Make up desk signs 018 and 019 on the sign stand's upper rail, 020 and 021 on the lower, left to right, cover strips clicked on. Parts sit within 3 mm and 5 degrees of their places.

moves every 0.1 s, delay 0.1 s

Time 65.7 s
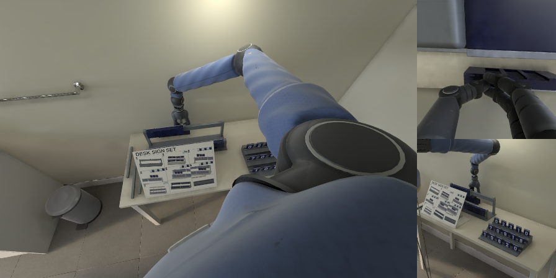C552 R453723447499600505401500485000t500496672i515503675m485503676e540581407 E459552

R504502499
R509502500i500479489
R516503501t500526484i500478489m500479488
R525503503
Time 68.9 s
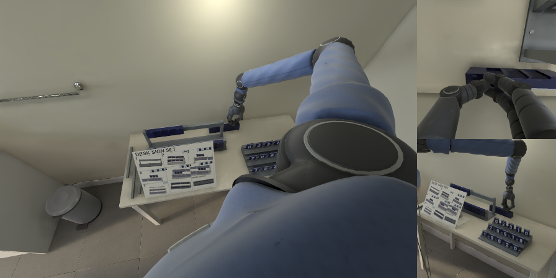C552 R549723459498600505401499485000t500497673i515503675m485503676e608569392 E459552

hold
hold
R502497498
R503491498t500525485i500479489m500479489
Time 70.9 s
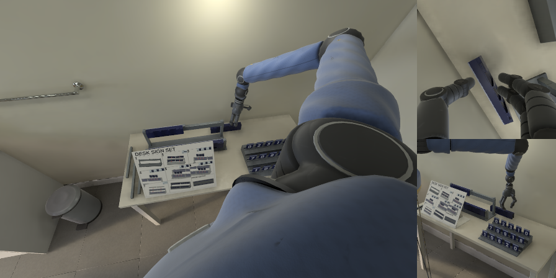C552 R550715455499600501469501405048t500464677i515534678m485534678e611562390 E459552

R497503500500477499500
R497503501500479500500e487499507
R497504503500483500500
R497503503500487500500
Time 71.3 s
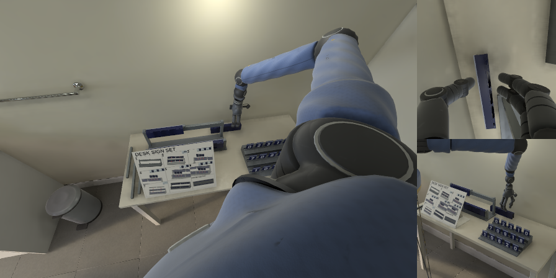C552 R549718456500600500502500400048t500464677i515534678m485534678e607563392 E459552

R497503502500491500500
R498501502500494500500
R500500500500497500500
hold
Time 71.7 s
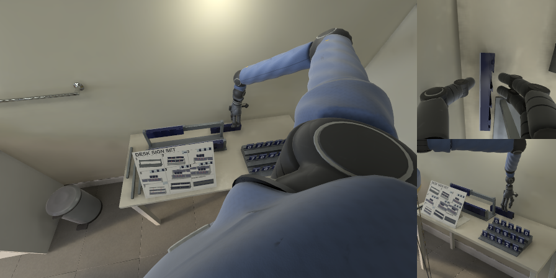C552 R548720457500600500514500401048t500464677i515534678m485534678e604563394 E459552

R500498498
hold
hold
R499502498501498500500
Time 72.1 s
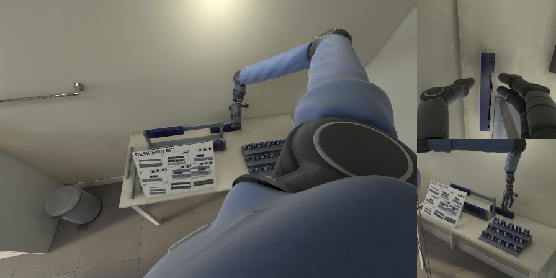C552 R548720457500600500514500401048t500464677i515534678m485534678e604563394 E459552

R498507498501497500500
R498512498500498500500
R499515499t500504500i500496500m500495500
R499514499t500505500i500495500
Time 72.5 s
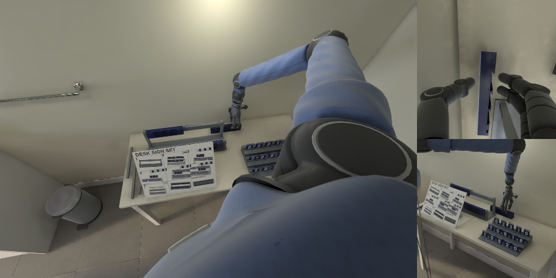C552 R547724457500600500517500402048t500464677i515534678m485534678e602565395 E459552

R500511498t500505500i500495500m500494500
R500505498t500505500i500495500m500494500
R500500499t500505500i500495500m500495500
Rt500505500i500495500m500494500
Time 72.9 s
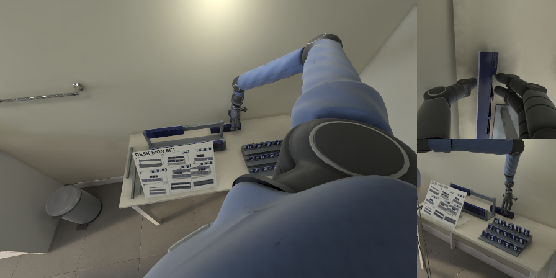C552 R547729457500600500517500402035t500470676i515528678m485527678e600568395 E459552

Rt500501500i500495500m500494500
Rt500506499i500496499m500495499
Rt500519493i500486495m500486495
Rt500532486i500477491m500477490
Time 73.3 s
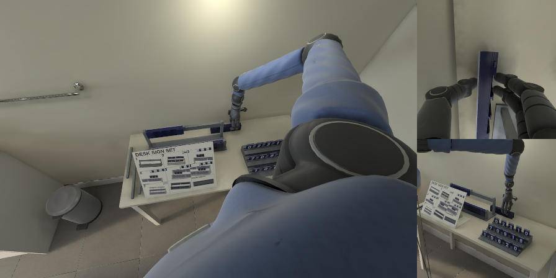C552 R547729457500600500517500402030t500472677i515525678m485524679e600568396 E459552

Rt500535483i500474489m500474488
R500496498t500535483i500473489m500473488
R500487498t500534484m500473489
R499475498
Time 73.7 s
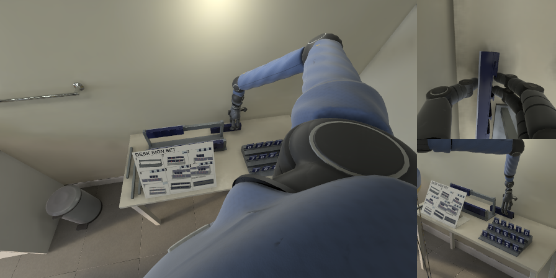C552 R547728457500600500517500402027t500475676i515524678m485523678e600568395 E459552

R494463497
R489454495
R484448494e507482498
R479447494499500500500
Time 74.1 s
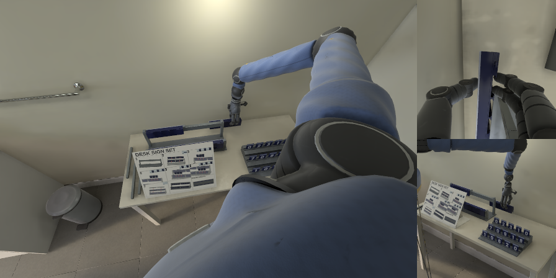C552 R544712456500600501517501402027t500475676i515524678m485523678e606562393 E459552

R475447494
R471449494498500501500
R466453490
R463459486498500501500e488488507
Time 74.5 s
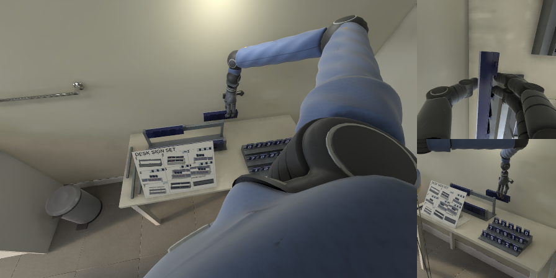C552 R533690454498600500517500401027t500475676i515524678m485523678e609555392 E459552

R460467479e486491508
R459476473e485493509
R460488468498500501500e482498508
R462498467e482499509
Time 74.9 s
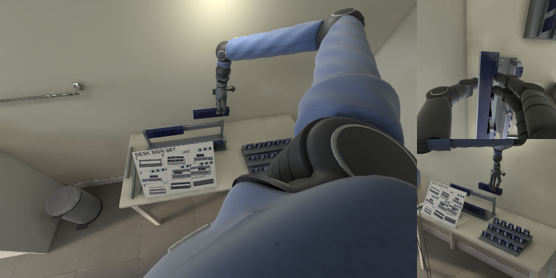C552 R516679445498600499517499401027t500475676i515524678m485523678e604551394 E459552

R472504473
R482505481
R492503489
hold
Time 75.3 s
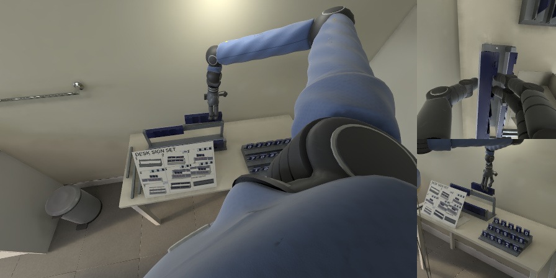C552 R506681435497600498517498401027t500475676i515524678m485523678e599550397 E459552

hold
hold
R500503497501500500500
R501508496502499499500
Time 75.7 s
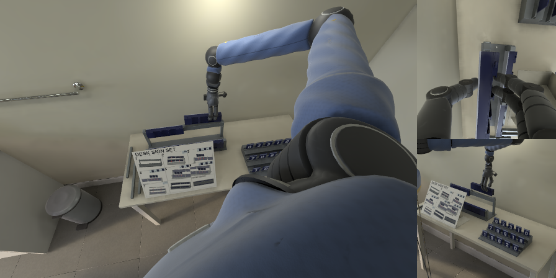C552 R505681435497600497517498401027t500475676i515524678m485523678e598550397 E459552

R501510497
R501508498
R500506498500500500500
R500505498
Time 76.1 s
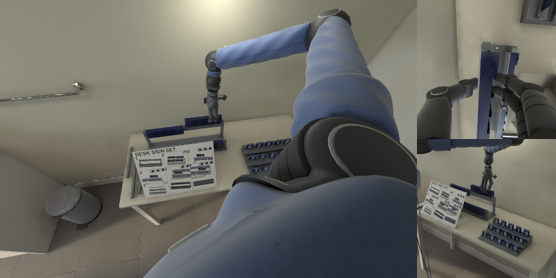C552 R506686434498600499518499402027t500475676i515524678m485523678e597552398 E459552

R500506498
R500506498
R500503499
hold
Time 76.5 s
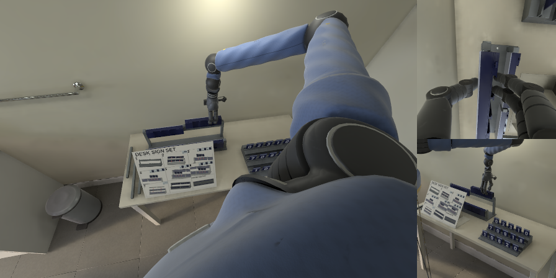C552 R506689434498600499518499402027t500475676i515524678m485523678e596553398 E459552

R500498498
hold
R500499498
R500504498
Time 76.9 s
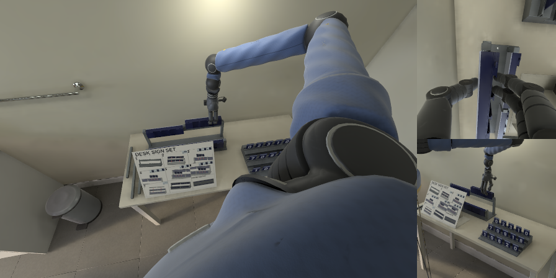C552 R506689434498600499518499402027t500475676i515524678m485523678e596553398 E459552

R500511498
R500517498
R500520498t500526489i500479492m500479492
R500518498t500509497i500493498m500493498e491507504
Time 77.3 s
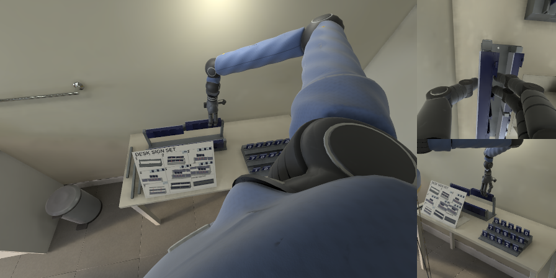C552 R506695434498600499518499402027t500475676i515524678m485523678e595555399 E459552

R501513498t500499500i500501500m500501500
R500505498500500500500t500498500i500502500m500502500
R500500498t500498500i500503500m500503500
R500499498t500497500i500504500m500504500
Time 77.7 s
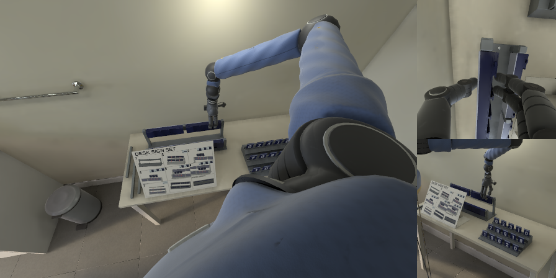C552 R506699434499600499518499402032t500471676i515526678m485525678e593556400 E459552

Rt500494500i500507500m500508500
Rt500493500
Rt500496500
R500496499t500499500
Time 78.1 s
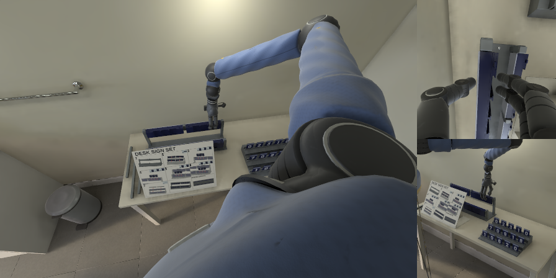C552 R506699434499600499518499402045t500465676i515532678m485532678e592556400 E459552

R500488499
R501479498t500503500i500496500m500495500
R507471495t500511500i500488500m500487500
R516469491t500511500
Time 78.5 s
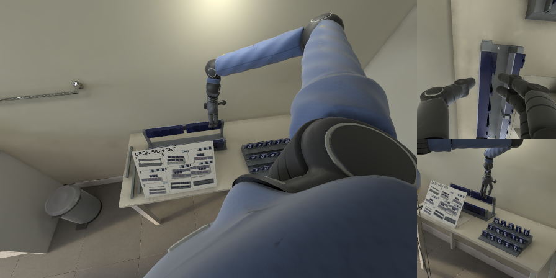C552 R506694434498600499518499402043t500466676i515532678m485531678e594555399 E459552

R529476486t500511500i500489500m500493500e531492487
R540486480499500499500t500504500i500495500m500495499
R545496476498500499500t500504500i500497500m500497500
R547505474498500499500t500503499i500498499m500496499
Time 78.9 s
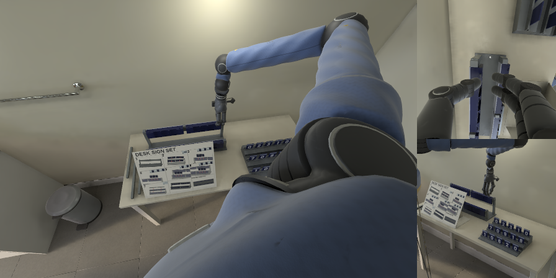C552 R520687428499600499518499402021t500477676i515520678m485521678e608553393 E459552

R546510474498500499500t500512496i500491497m500490497
R545513474498500499500t500503499i500497499m500497499
R545515474498500499500t500509497i500492498m500493498
R545517475498500499500t500495503i500504502m500504502
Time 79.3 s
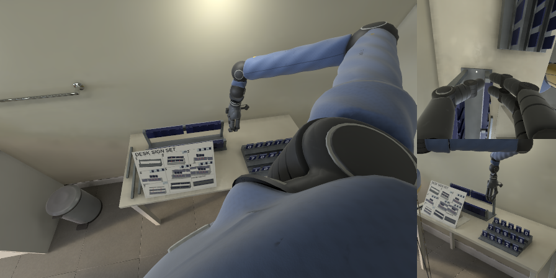C552 R539692417500600496518496402008t500485674i515515676m485514676e624555382 E459552

R544519475
R543520476499500499500m500505502
R541521478
R537521481t500499500
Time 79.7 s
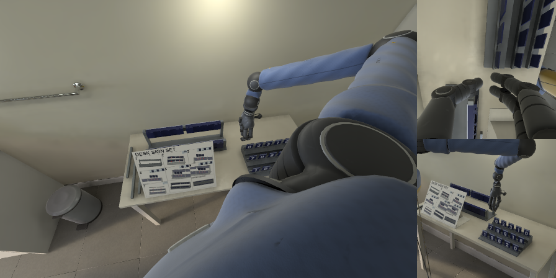C552 R558701407501600494518494402015t500481677i515518678m485517678e637557371 E459552

R529517485499501500500m500501500
R519511489
R508505495500500500500
hold
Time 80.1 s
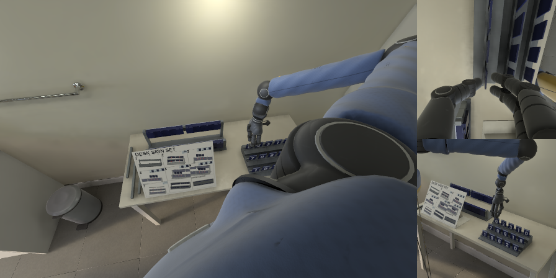C552 R569708402501600493517493402016t500480677i515518678m485518678e643558365 E459552

R500498499
hold
hold
hold
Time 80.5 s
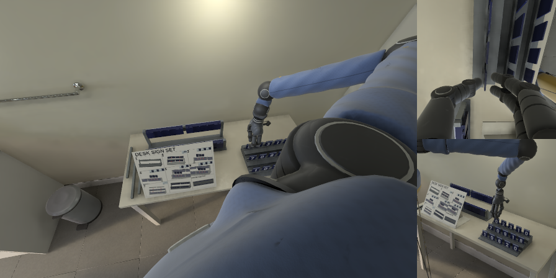C552 R570708402501600493518493402016t500480677i515518678m485518678e644558364 E459552

R498505499
R496512500t500504500i500496500m500496500
R497515500t500505500i500495500m500495500
R499513499t500505500i500495500m500495500
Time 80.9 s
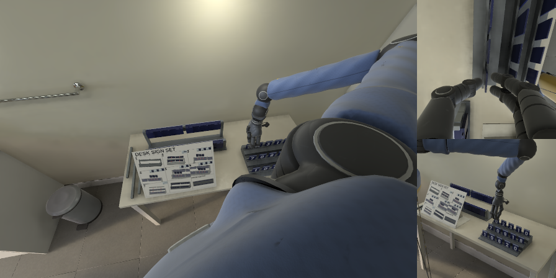C552 R568711403501600493518493402013t500482677i515517678m485517678e642558366 E459552

R500507498t500505500i500495500m500495500
Rt500505500i500495500m500495500
Rt500505500i500495500m500495500
R500498498t500501500i500495500m500494500
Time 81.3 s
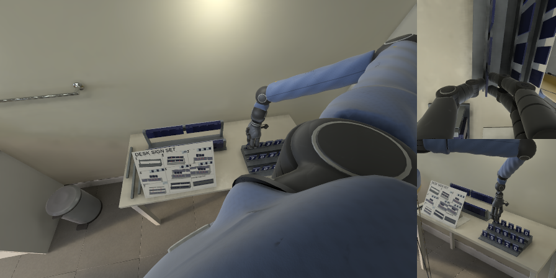C552 R569715402501600493518493402003t500487677i515512678m485512678e640559368 E459552

Rt500512494i500491495m500490495
Rt500524486i500481490m500481490
R500498499t500534479i500475486m500475486
R500492499t500532480m500476487
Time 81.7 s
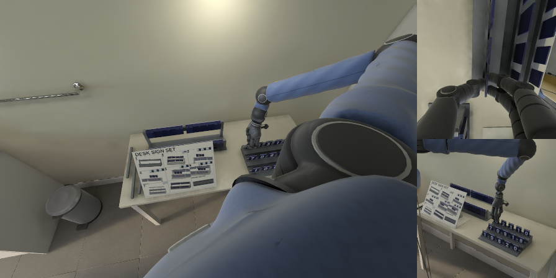C552 R569715402501600493518493402000t500489676i515509678m485509678e640559368 E459552

R500486499i500475487m500475487
R500483498
R499482499t500531481
R497477499
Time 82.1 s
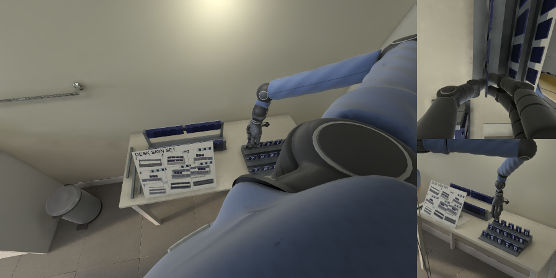C552 R569709402501600493518493402000t500490675i515509677m485509678e642558366 E459552

R492473499
R479474499
R466479500
R454484501
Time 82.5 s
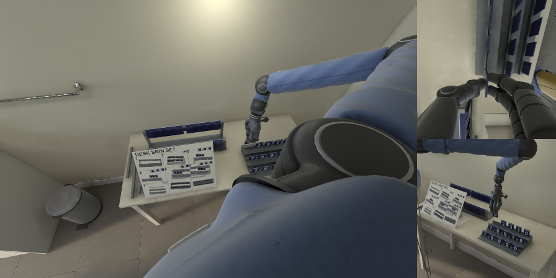C552 R562699403501600494517493402000t500490675i515509677m485509678e644557364 E459552

R449488501
R446490502
R447491501e462499533
R447491500e460496532
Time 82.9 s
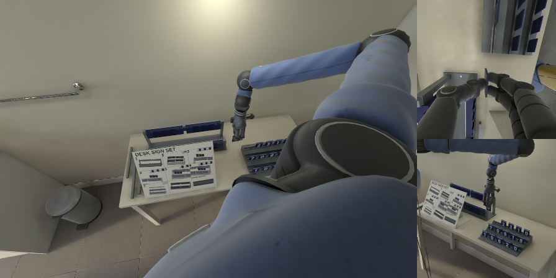C552 R541695404501600493517493402000t500490675i515509677m485509678e631558376 E459552

R446491501
R446493501
R446493501
R446493501499500501500
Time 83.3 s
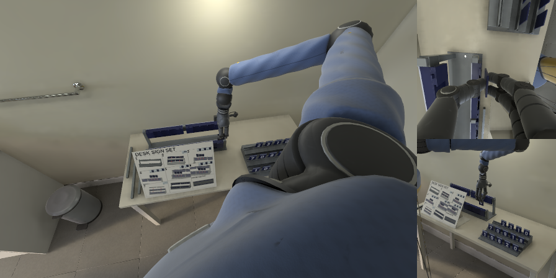C552 R518692405501600493517493402000t500490675i515509677m485509678e613557390 E459552

R447493501
R447493501e453499521
R447493500e450499520
R446493501e452500517
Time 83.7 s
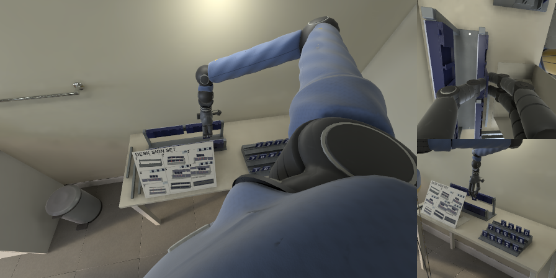C552 R495690405501600492518492402000t500490675i515509677m485509678e593557400 E459552

R446493501e451501515
R446493501e451500513
R446493501e451502511
R447493502e451502509
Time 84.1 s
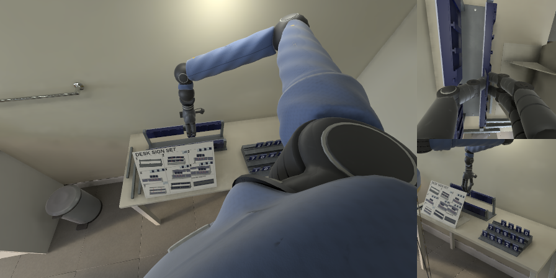C552 R472688407501600492517492402000t500490675i515509677m485509678e571557406 E459552

R447493502e450500507
R447493502
R447494502
R446494504
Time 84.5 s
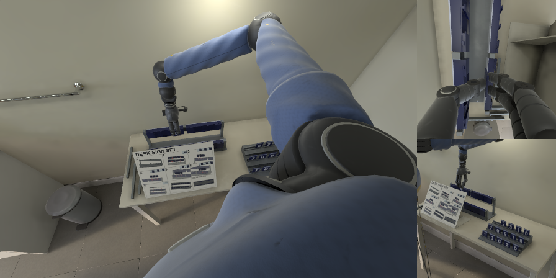C552 R449686408501600492518492402000t500490675i515509677m485509678e550557409 E459552

R447494505
R450495507
R454495508e455501496
R465496507e464499496
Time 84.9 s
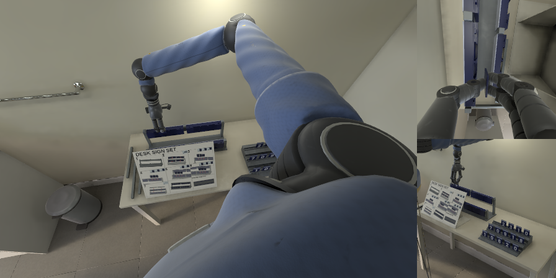C552 R427684411501600492517492402000t500490675i515509677m485509678e529558409 E459552

R477497505
R489497502
hold
hold
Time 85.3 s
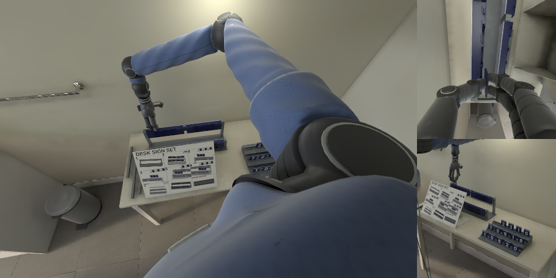C552 R419683414501600492517492402000t500490675i515509677m485509678e518556407 E459552

hold
R499499501
R499500504
R500501505500501500500
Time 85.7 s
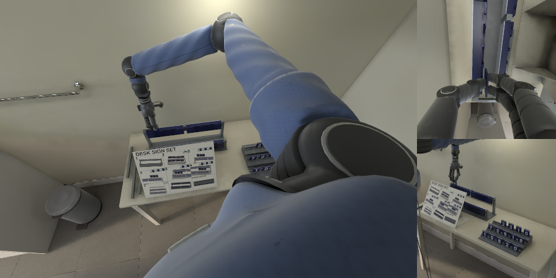C552 R419683414501600492518493402000t500490675i515509677m485509678e518556407 E459552

R500502504
R500502502
R500502500500500500500
R500502499
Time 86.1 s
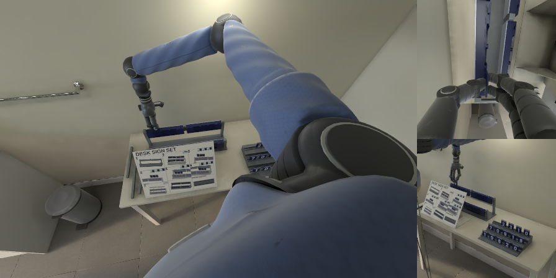C552 R419685416500600492517492402000t500490675i515509677m485509678e517557407 E459552

R500502498
R500502498
R500503498
hold
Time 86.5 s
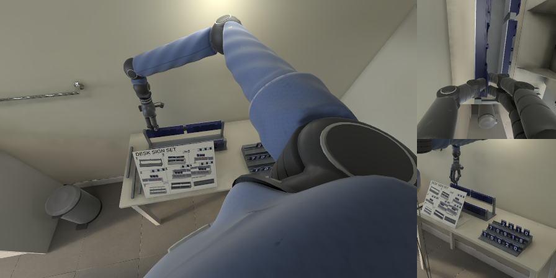C552 R419686416500600492517492402000t500490675i515509677m485509678e517558407 E459552

hold
hold
R501506499
R500513499t500524487i500480490m500480490
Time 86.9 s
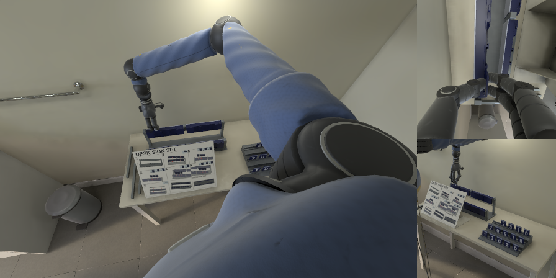C552 R419687416500600492517492402000t500490675i515509677m485509678e517559407 E459552

R500516498t500508496i500493497m500493497
R500513498t500499500i500501500m500501500
R500507498t500498500i500502500m500502500
Rt500497500i500503500m500503500
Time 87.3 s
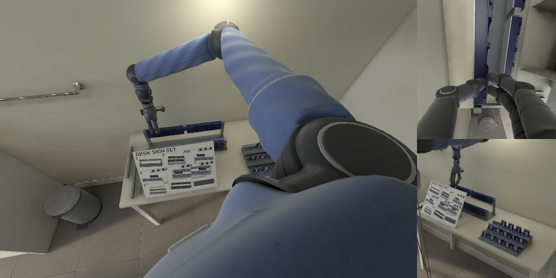C552 R419694416501600492517492402000t500488675i515511678m485511678e516563407 E459552

Rt500496500i500503499m500503499
Rt500493501i500505500m500506500
R500501499t500492502m500505500
Rt500490503
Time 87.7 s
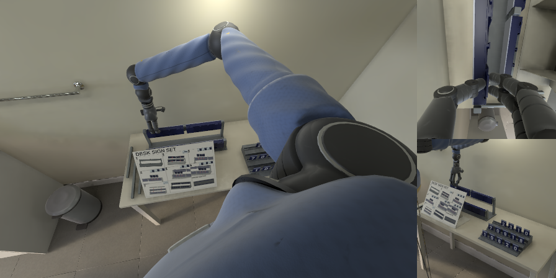C552 R419694416501600492517492402006t500486674i515515677m485515678e516563407 E459552

Rt500490503m500501500
Rt500487503i500503500m500502500
R500500499t500487503
Rt500488503i500502500
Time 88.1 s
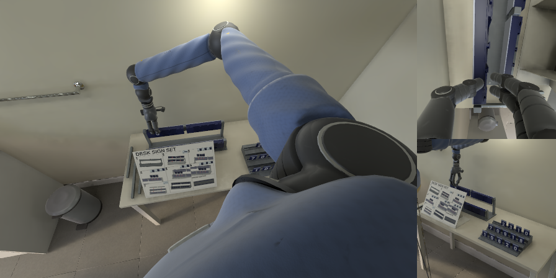C552 R419694417500600492517492402014t500482675i515518678m485518678e515563407 E459552

R501500499t500490503
R501498498
R501491498t500493503
R500485499
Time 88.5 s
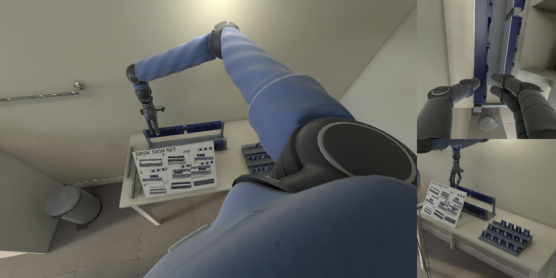C552 R419693416501600492517492402023t500473677i515519678m485519678e516562407 E459552

R500487499t500504500
R500493498t500508498
Rt500508498
hold
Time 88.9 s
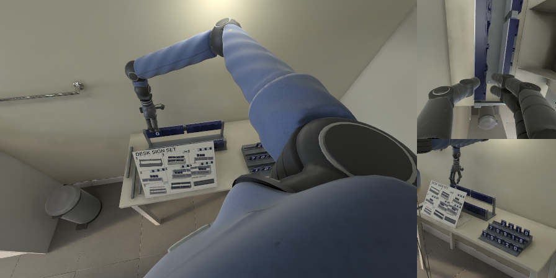C552 R419689416500600492517492402021t500476678i515519678m485519678e517560407 E459552

R501498499
R510495499t500504498i500497499m500497499
R521492500t500501500i500501500m500501500
R536489501t500504498i500498499m500497499e532492505
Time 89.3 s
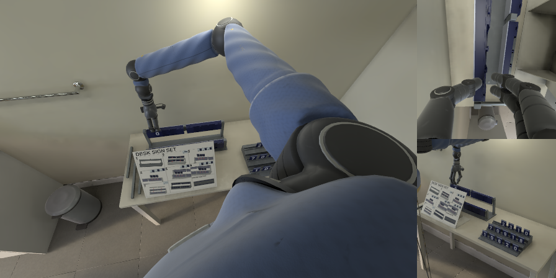C552 R422688416501600492517492402016t500480676i515518677m485518678e519560407 E459552

R548489500t500507498i500495499m500495499
R553492499t500510497i500492498m500492498
R554496498
R554498498t500494502i500504501m500504501
